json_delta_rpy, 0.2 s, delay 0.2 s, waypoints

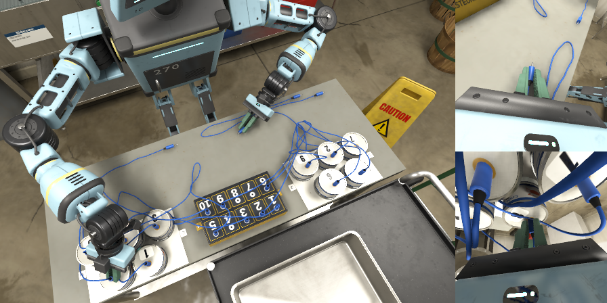R 696 -396 81, 43 -36 -83, 64 76 0, 12. L 358 150 15, 32 -76 -57, -92 -39 0, 12. Base. Camera 825 -92 876, -41 15 -90, 37 93 -1

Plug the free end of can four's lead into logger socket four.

{"right": {"position": {"x": -0.6, "y": 0.5, "z": 1.7}, "rotation": {"roll": -0.2, "pitch": -0.1, "yaw": -0.1}, "grip": 0.21}, "left": {"position": {"x": 9.3, "y": -3.7, "z": 30.0}, "rotation": {"roll": 0.4, "pitch": 0.2, "yaw": 0.2}, "grip": 0.00}, "base": {"forward": -0.5, "left": 0.1, "turn_left": 0.0}}
